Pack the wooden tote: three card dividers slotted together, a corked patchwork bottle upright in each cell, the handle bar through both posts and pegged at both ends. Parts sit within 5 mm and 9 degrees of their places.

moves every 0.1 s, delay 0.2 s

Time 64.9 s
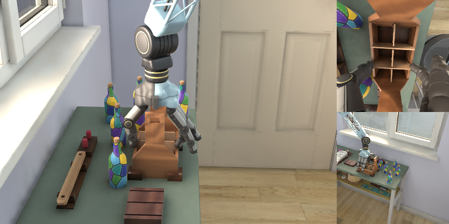C527 R491653516500600499600500497095t500437676i530607671m500556678r470595677e539493465

Rt500499500m500499500
Rt500499500m500501500
Rt500495500i500501499m500505500r500502499
Rt500493500i500508494m500509500r500516491
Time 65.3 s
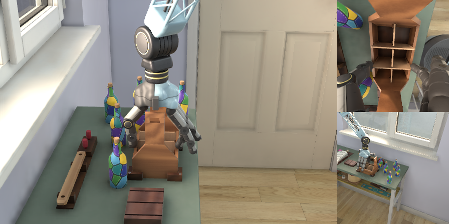C527 R491653516500600500600500497099t500435675i530607671m500558678r470595677e539493464

Rt500495500i500511492m500507500r500517491
R500498500t500499500i500510493r500516490
R500493501t500501500i500513489r500515489
R500486501499500500500t500497501i500510491m500498500r500514489
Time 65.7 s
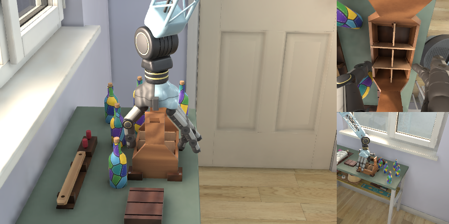C527 R491654516500600500600500497111t500431675i530611669m500565678r470607670e539493464

R500480500t500501500m500495500
R501478500t500505500m500491500
R500481501501499500500t500509500m500490500
R500483504502497500500t500511500m500489500
